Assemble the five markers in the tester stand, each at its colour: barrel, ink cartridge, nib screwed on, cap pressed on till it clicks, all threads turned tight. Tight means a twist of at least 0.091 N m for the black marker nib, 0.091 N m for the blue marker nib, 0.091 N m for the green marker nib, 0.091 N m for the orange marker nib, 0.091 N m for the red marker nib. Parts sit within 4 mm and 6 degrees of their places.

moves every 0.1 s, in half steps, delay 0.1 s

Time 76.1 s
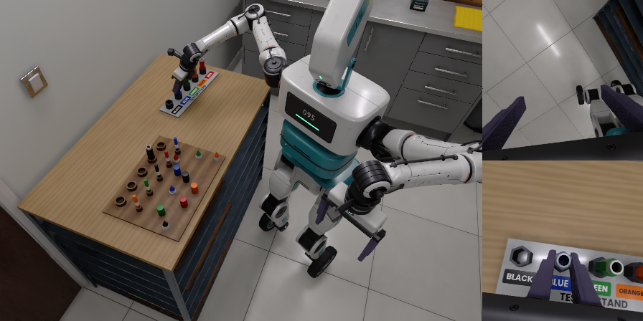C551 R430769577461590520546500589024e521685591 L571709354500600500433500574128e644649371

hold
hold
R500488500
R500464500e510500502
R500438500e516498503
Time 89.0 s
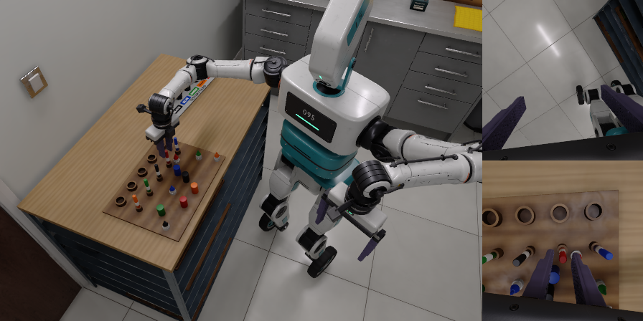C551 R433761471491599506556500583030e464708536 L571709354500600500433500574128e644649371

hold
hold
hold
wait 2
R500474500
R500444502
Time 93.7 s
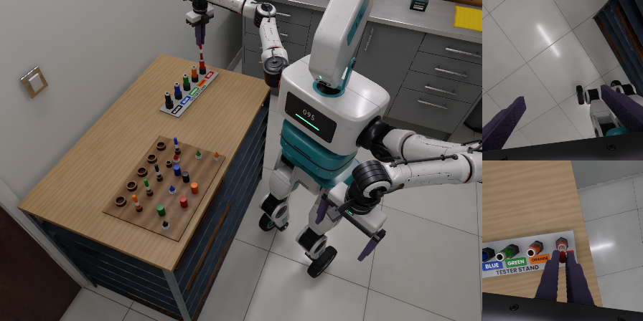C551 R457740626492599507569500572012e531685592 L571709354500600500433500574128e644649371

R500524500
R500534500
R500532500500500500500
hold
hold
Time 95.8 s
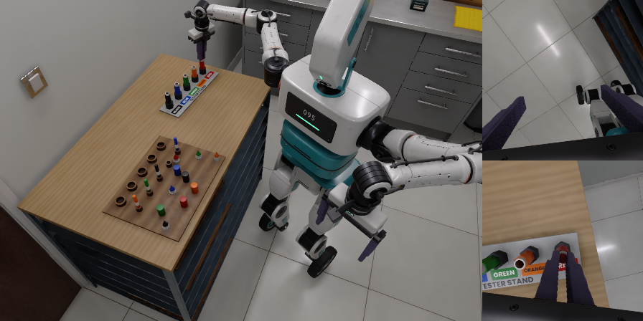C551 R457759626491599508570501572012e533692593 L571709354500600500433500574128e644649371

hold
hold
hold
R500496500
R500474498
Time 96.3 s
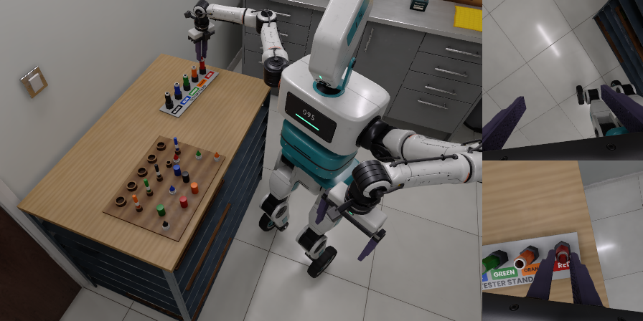C551 R457759626491599507570501572025e533692593 L571709354500600500433500574128e644649371

R498452491500498500505e498490500
R492452460500496500500
R484466425500492500500
R482482407500488500500
R479496400500488500500
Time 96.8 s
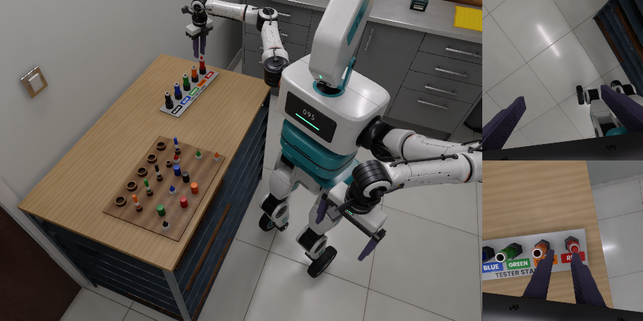C551 R454749615491599507566501575030e534688593 L571709354500600500433500574128e644649371

R478502398500488500500e488504500
R478502396500486500500
R478502396500486502500
R478502396500488502500
R478502396500488502500e462504495
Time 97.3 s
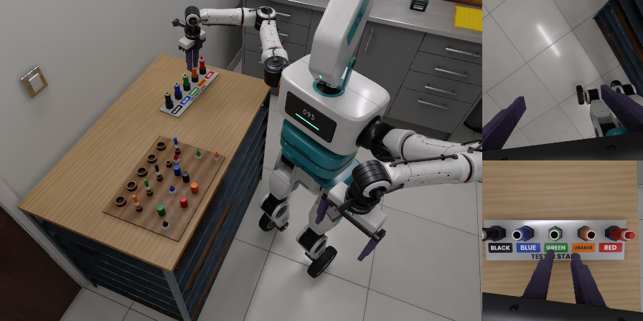C551 R448749586489599507557500582030e529688593 L571709354500600500433500574128e644648371

R478502396500488500500e454508493
R478500396500488500500
R478500396500486502500
R478502396498486502500
R478502398498488500500
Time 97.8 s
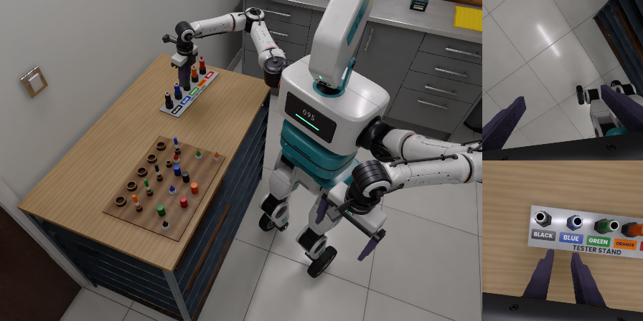C551 R442749557487599507546500589030e514689589 L571709354500600500433500574128e644649371

R480502398500488500500
R478500396500486502500
R478500396500486502500
R478502396500488502500
R478502396500488502500
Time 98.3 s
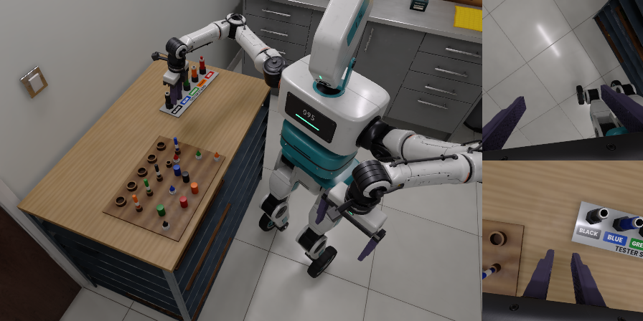C551 R436750529486599505535500594030e493692579 L571709354500600500433500574128e644649371

R478500396500488502500
R480500396500488502500
R478502398500486502500
R478502398500486502500e440516423
R478500396500488502500e447508420
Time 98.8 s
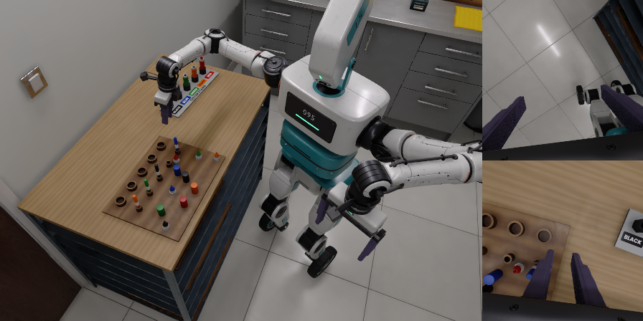C551 R430750500484599504524500597030e474699560 L571709354500600500433500574128e644649371

R478500396500488502500e452508413
R478500396500488502500e459512410
R478500396499486504500
R478502396499486504500
R480502396500488502500
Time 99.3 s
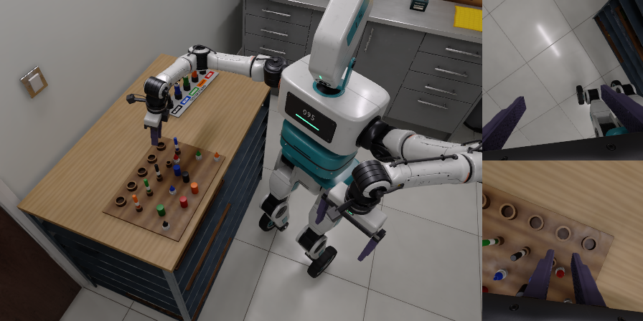C551 R423750471482598502512500599030e463701534 L571709354500600500433500574128e644649371

R478500396500488502500
R478500396499488504500
R478500396499486504500
R478500396499486504500
R478502398497488504500
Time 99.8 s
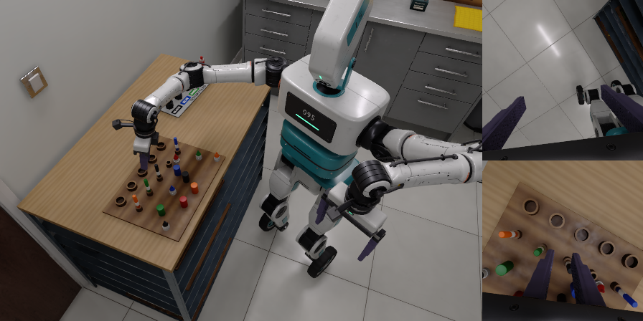C551 R417750442481598501500499600030e462700505 L571709354500600500433500574128e644649371

R477502400498488502500
R478506406500488502500
R485518432499492504500
R491532464497496504500
R493526486498498502500
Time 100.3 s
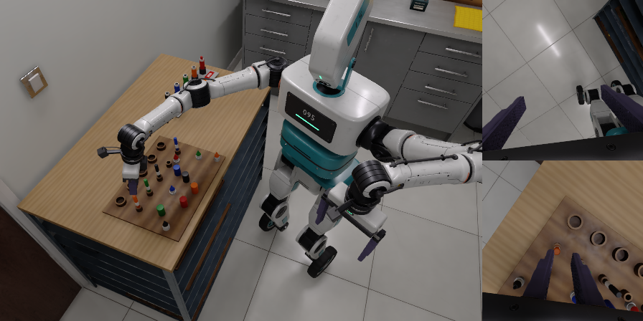C551 R413753419480598499491499600030e469697481 L571709354500600500433500574128e644649371

hold
hold
hold
R498512502
R500522502
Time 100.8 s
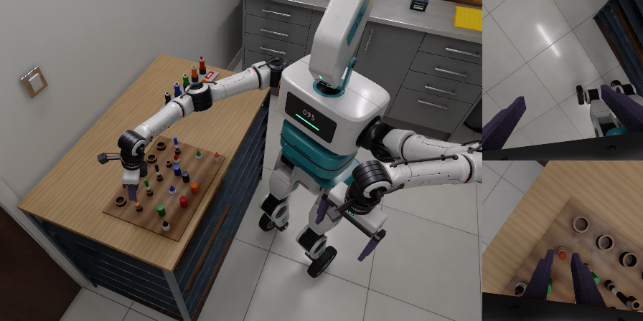C551 R412756418480598498490500599030e469698481 L571709354500600500433500574128e644649371

R500524500
R500518500
R500510500
R500504500
hold
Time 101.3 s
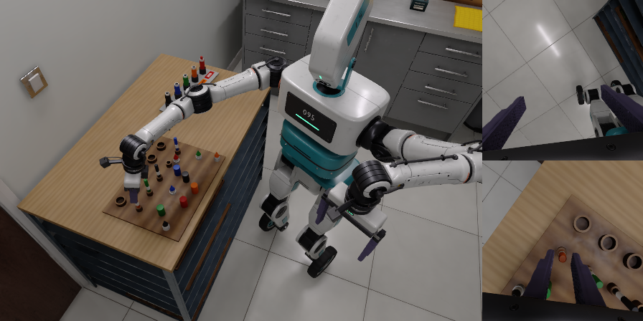C551 R412760418480598498490500600030e469700481 L571709354500600500433500574128e644649371

R500500500500500500471
R500500500
hold
hold
hold
hold
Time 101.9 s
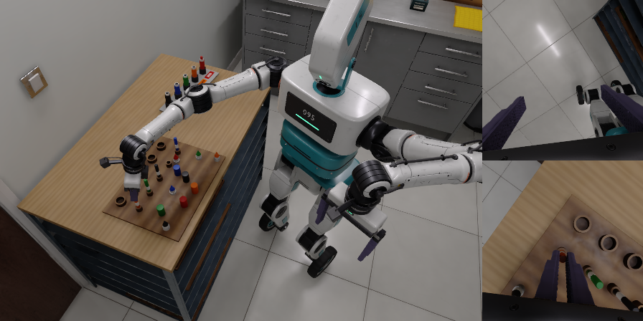C551 R412760418480598498490500600012e469700481 L571709354500600500433500574128e644649371

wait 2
R500474500
R500444502
R502418509
R506408522500502500500
R509414549500506500500
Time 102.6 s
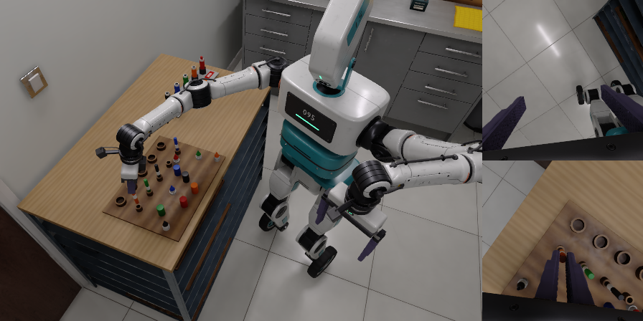C551 R413744421479598498491500600012e468693483 L571709354500600500433500574128e644649371

R512432572500508500500
R515458591500510498500
R518480602500510498500
R520496606502510498500
R519502608502512498500
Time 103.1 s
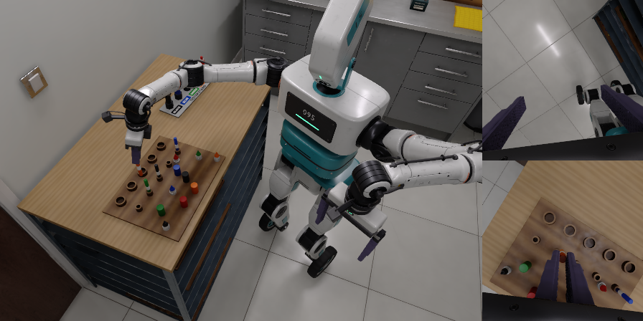C551 R417734445478598499499500600012e461692510 L571709354500600500433500574128e644649371

R520502606500512498500e498506602
R519504608500512498500e507502606
R521506608501512496500
R522504606501512496500
R520504606502512498500
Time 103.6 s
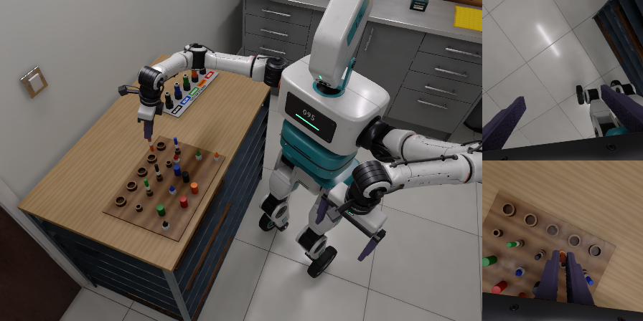C551 R423734474479598501510501599012e464694538 L571709354500600500433500574128e644649371

R519504608502512498500
R520502606500510498500
R520502606500510498500
R520502606500512498500
R518502606500512498500
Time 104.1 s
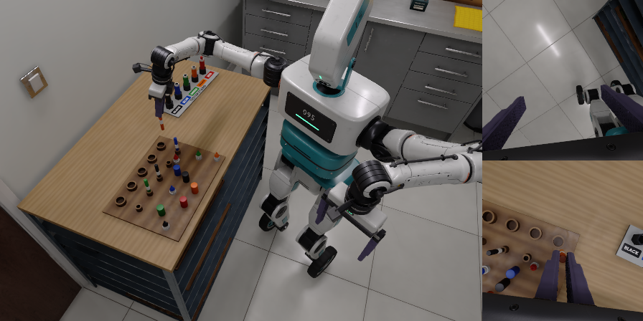C551 R428735503479598504521501598012e476695562 L571709354500600500433500574128e644649371

R518502604500512500500
R520500604502512500500
R520500606502510498500
R520502606500510498500
R518502606500512500500
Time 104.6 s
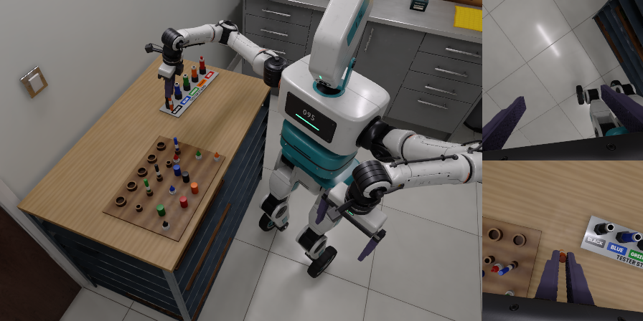C551 R434735532480598506531500595012e495695580 L571709354500600500433500574128e644649371

R518502604500512500500
R520502604502512498500
R520502606502512500500
R520502606500510500500e572486527
R520500606500510500500e566480519
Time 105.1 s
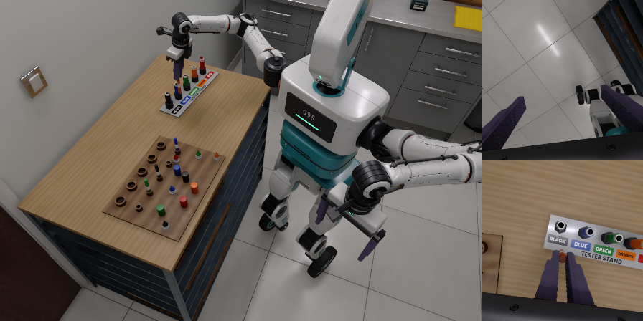C551 R439736561481598508541501591012e515693590 L571709354500600500433500574128e644649371

R518500606502512500500e556490515
R518500604502512500500
R518502604500512500500
R520502606500512500500
R520500604502510500500e530504504
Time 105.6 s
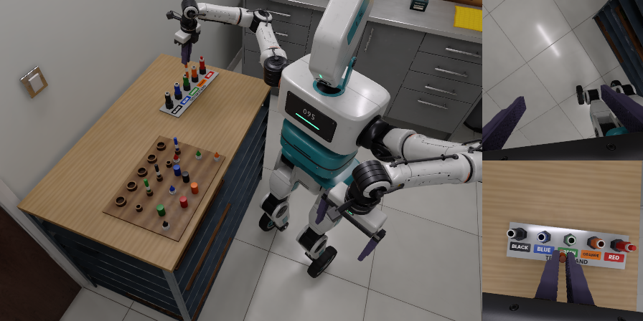C551 R445736590482598509551501586012e529691593 L571709354500600500433500574128e644648371

R519500600502510500500
R515500580502508500500
R509500555502506500500
R505500527
R500500508
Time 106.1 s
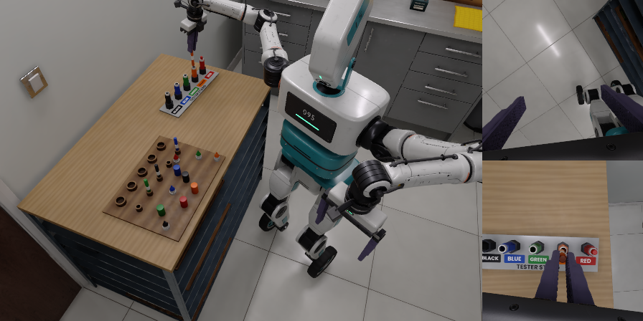C551 R448736609483598511556501583012e532691593 L571709354500600500433500574128e644649371

hold
hold
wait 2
R500506498
R500512500
R500512500
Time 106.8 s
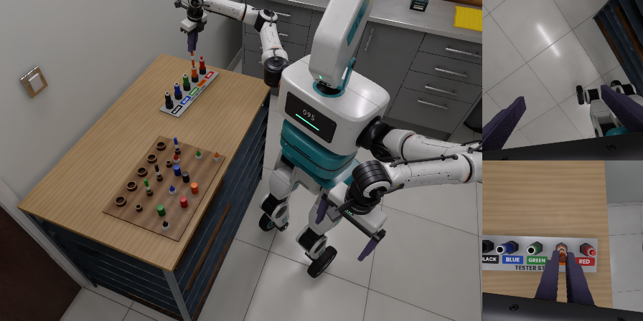C551 R448737609483598511556500583012e532691593 L571709354500600500433500574128e644649371

R500512500
R500514500
R500518500
R500530500
R500550500e508522502
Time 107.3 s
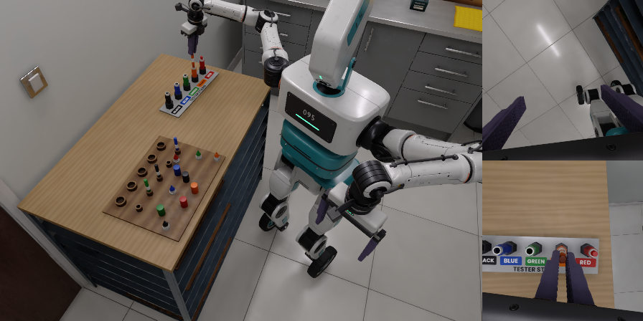C551 R448741609482598512556500583012e533692594 L571709354500600500433500574128e644649371

R500570502e508526502
R500578502e506522501
R500568500e502518502
R500556500e500516498
R500552502
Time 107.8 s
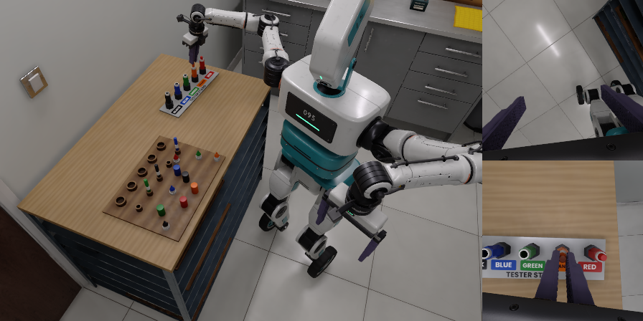C551 R448754609482598512556500583012e535697594 L571710354500600500433500574128e644649371

R500550502
R500542502
R500534502
hold
hold
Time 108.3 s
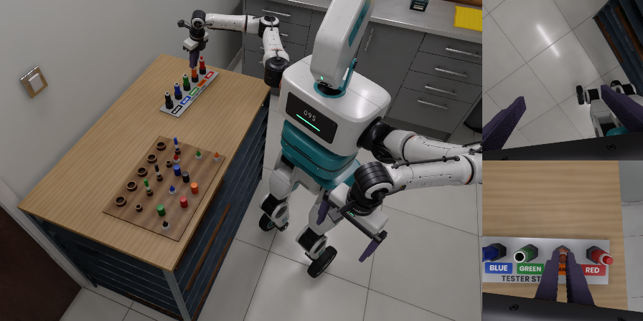C551 R448759609481597512556500583012e535698594 L571710354500600500433500574128e644649371

hold
R502516502
R502504500499500496513
R500500500
hold
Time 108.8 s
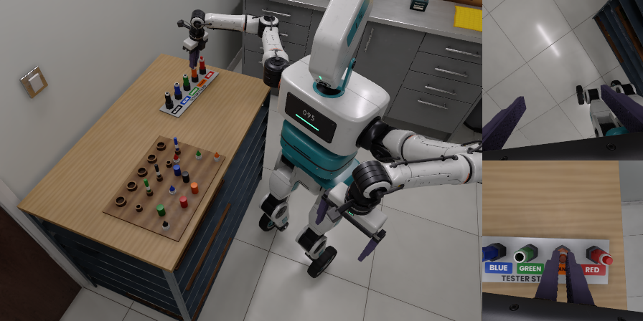C551 R448759609482598512556500583024e535697594 L571709354500600500433500574128e644649371

hold
R500496500
R500476500
R500454492500500500505e498490500
R494452460e488496500
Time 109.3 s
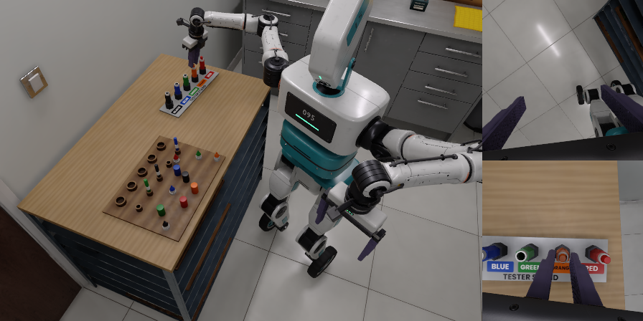C551 R448754608483598512556500583030e534696594 L571709354500600500433500574128e644649371

R488464426498500498500
R484482405
R484496397
R484502397498500500500e464500495
R484504397e458504494
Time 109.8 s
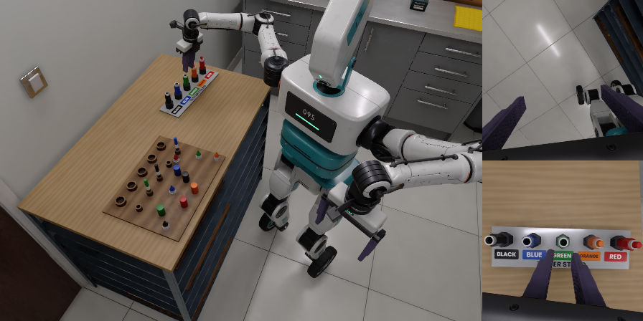C551 R444749584484598511556500583030e527694593 L571709354500600500433500574128e644649371

R482502394498500498500e449502490
R482502394498500498500
R484502395496500497500
R484500397
R484502397
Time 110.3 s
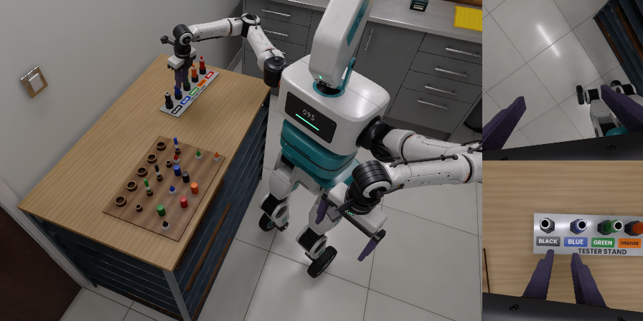C551 R439749555485598510556500583030e511694589 L571709354500600500433500574128e644649371

R482502396498500498500
R482502394
R484502395
R484500397498500500500
R484502397496500497500
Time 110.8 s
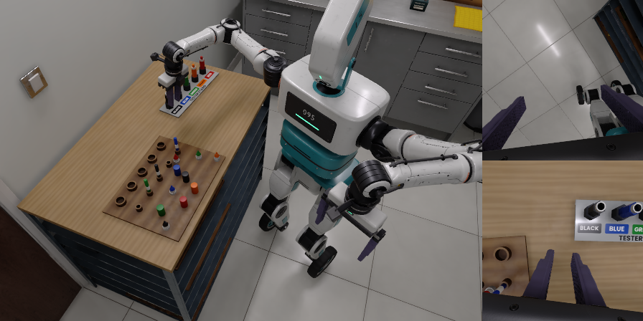C551 R434749526487599510557500582030e490695577 L571709354500600500433500574128e644649371

R482502396
R482502394
R484502397
R484500397498500500500e444504422
R484500397e449498418
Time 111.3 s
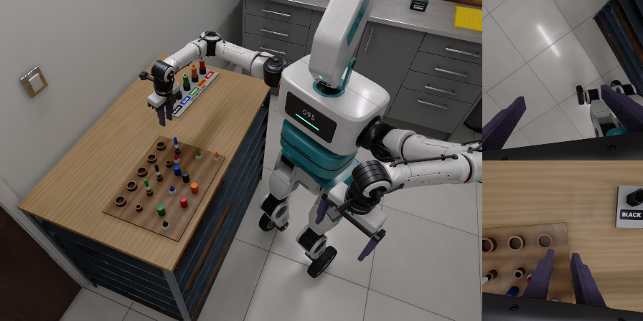C551 R429750497489599508557500582030e472698557 L571709354500600500433500574128e644648371

R482502396498498500500
R482502394498498500500
R484502395498500500500
R484502397498500500500
R482500396498500500500
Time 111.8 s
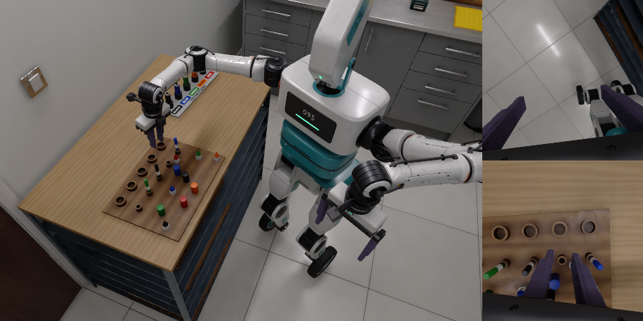C551 R425750468490599508556499583030e462698530 L571709354500600500433500574128e644649371

R482500396498500500500
R484502397
R484504397498500500500
R483506403
R489520433498498502500
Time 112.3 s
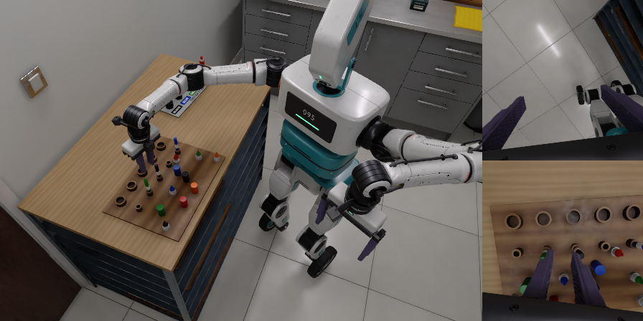C551 R420751440492599507557499582030e462696500 L571709354500600500433500574128e644649371

R493532466
R494524491498500502500
hold
hold
hold
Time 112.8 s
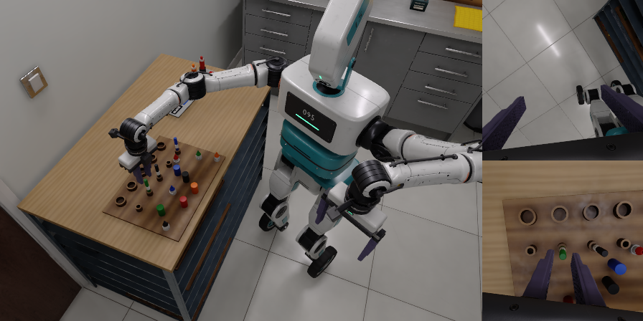C551 R419755436491599506556500583030e463698496 L571709354500600500433500574128e644649371

R500512500
R502522500
R502524500
R500520500
R500512500
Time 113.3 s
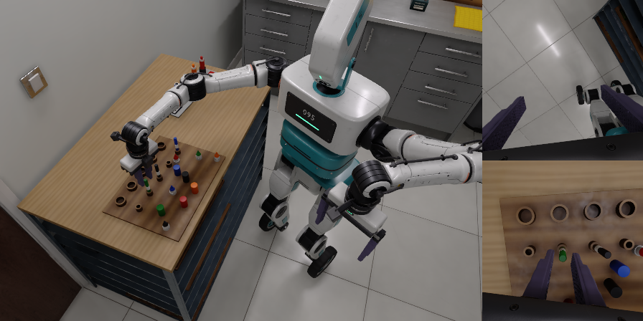C551 R419760436491599506556500583030e463700496 L571709354500600500433500574128e644649371

hold
hold
R500500500500500500470
hold
hold
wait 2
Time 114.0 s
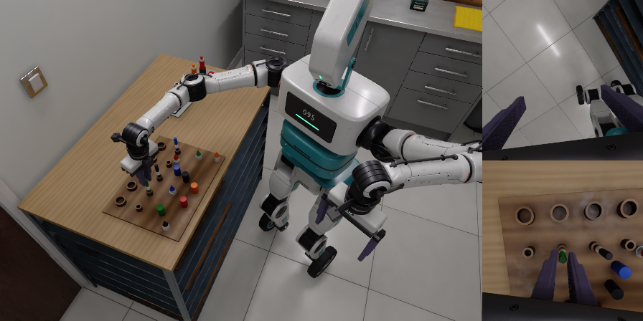C551 R419761436491599506556500583012e463700496 L571709354500600500433500574128e644649371

hold
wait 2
R500474500
R500444502
R502418511
R504408523
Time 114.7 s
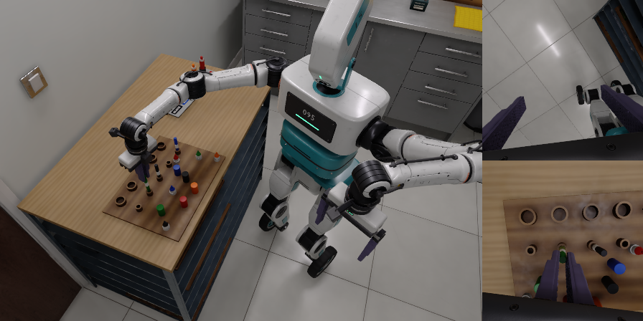C551 R419750437491599506556500583012e463695497 L571709354500600500433500574128e644649371

R505414548
R508432573
R510458592e488476589
R513480600e495484605
R514494605
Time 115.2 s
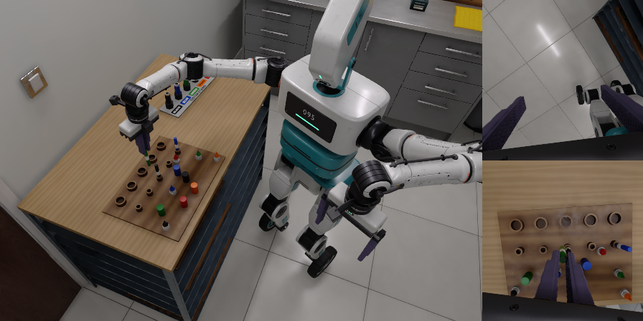C551 R422734457490599505556501583012e461688517 L571709354500600500433500574128e644649371

R513502607
R513504607
R515504607
R513502607
R513502607
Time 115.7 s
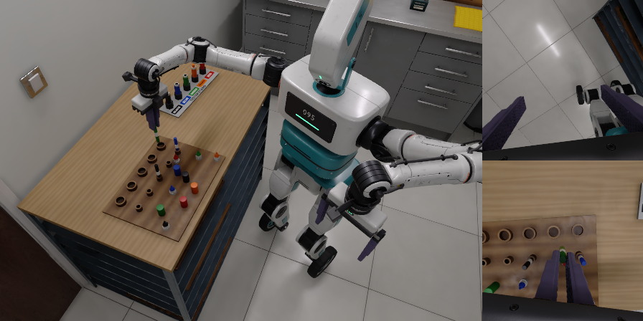C551 R426734486491599505556501583012e466692545 L571709354500600500433500574128e644649371

R513502607
R513502607
R512502604
R512502604
R514502605
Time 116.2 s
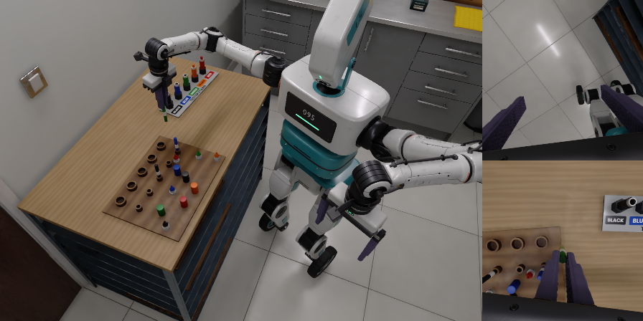C551 R430735515491599505556501583012e479695567 L571709354500600500433500574128e644649371

R513502607
R511502606
R512500604
R514502605
R513502607
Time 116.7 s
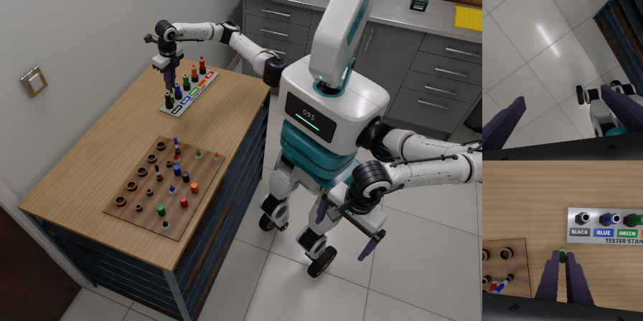C551 R433736545491599505556501583012e496697581 L571709354500600500433500574128e644649371

R511502606e562484535 Le502500500
R512502604e563466531
R514500605e566458527
R514500605e557462520
R512500604
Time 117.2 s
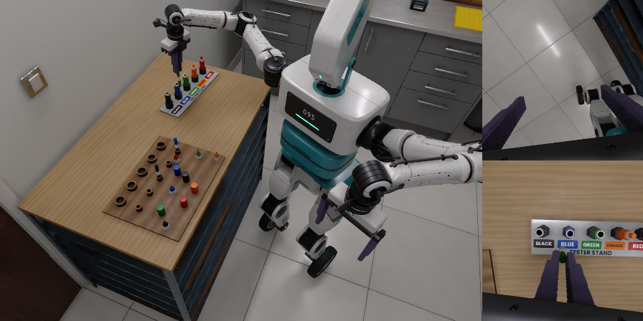C551 R437736574491599505556500583012e513689589 L571709354500600500433500574128e644649371

R511502600
R508502581
R507502556
R505500527
hold
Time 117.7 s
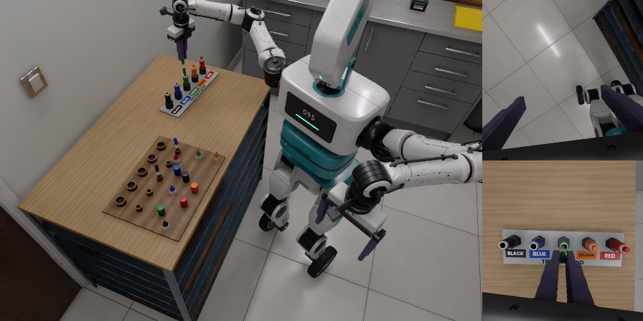C551 R440736593491599505556501583012e519688591 L571709354500600500433500574128e644649371

R500500500
hold
hold
R500506500
R500512500
R500512500
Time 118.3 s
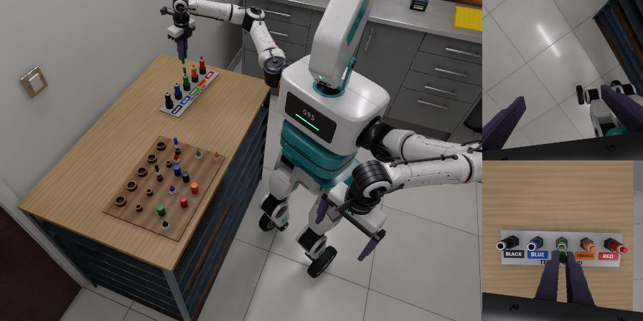C551 R440737593491599506556500583012e519688591 L571709354500600500433500574128e644649371

R500512500
R500512500
R500516500
R500532500
R500550500e505514503
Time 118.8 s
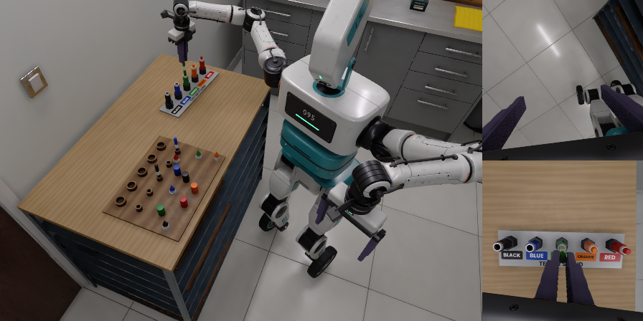C551 R440741593491599506556500583012e520688591 L571709354500600500433500574128e644649371

R498568502e505520503
R498574502
R500568500
R500558500
R500550502
